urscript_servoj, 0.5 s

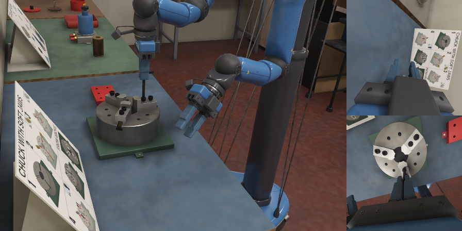R joints -41 48 60 0 -108 -136, 537 184 220, 0 0 -100, -5 -100 0, 7. L joints 30 -9 119 0 -60 69, 480 449 166, 66 39 -64, 70 -1 72, 30. Torso joints 783. Base. Camera 791 1251 685, -28 -83 -49, -96 29 6
servoj([-0.7181, 0.8350, 1.0487, 0.0018, -1.8822, -2.3745]) # right
rq_move(235) # right
servoj([0.5290, -0.1531, 2.0798, 0.0011, -1.0511, 1.2034]) # left
rq_move(174) # left
set_torso([0.783])
set_base([0.000, 0.000, 0.0000])

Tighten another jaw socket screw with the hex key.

servoj([-0.7171, 0.8307, 1.0452, 0.0022, -1.8759, -2.1658]) # right
rq_move(255) # right
set_base([0.000, 0.000, 0.0001])
